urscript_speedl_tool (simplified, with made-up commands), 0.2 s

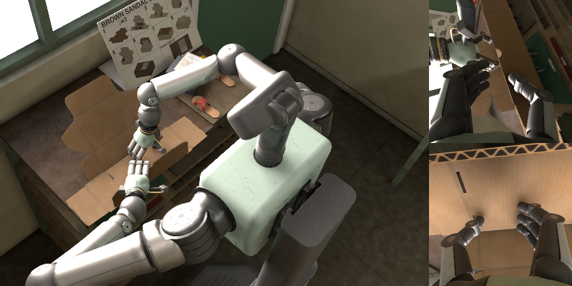R -124 1486 1006, -9 100 4, -71 -3 -71, 60, tips 0 -39 145, 23 38 147, 0 38 146, -23 38 146. L -131 1412 866, -1 52 85, 1 85 -52, 34, tips 0 24 143, 23 -28 147, 0 -28 147, -23 -28 147. Base. Camera 2348, 7 81 58, 100 -8 0

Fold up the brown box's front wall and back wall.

right: speedl(in_tool([0.000, 0.000, 0.000, 0.00, 0.00, 0.00]), a=5)
right: rq_move(138)
right: set_thumb([0.000, 0.000, 0.000])
right: set_index([0.000, 0.000, 0.000])
right: set_middle([0.000, 0.000, 0.000])
right: set_ring([0.000, 0.000, 0.000])
left: speedl(in_tool([0.067, 0.040, -0.051, 0.00, 0.00, 0.00]), a=5)
left: rq_move(181)
left: set_thumb([0.000, 0.010, 0.005])
left: set_index([0.000, 0.000, 0.000])
left: set_middle([0.000, 0.000, 0.000])
left: set_ring([0.000, 0.000, 0.000])
set_base([0.000, 0.000, 0.00])
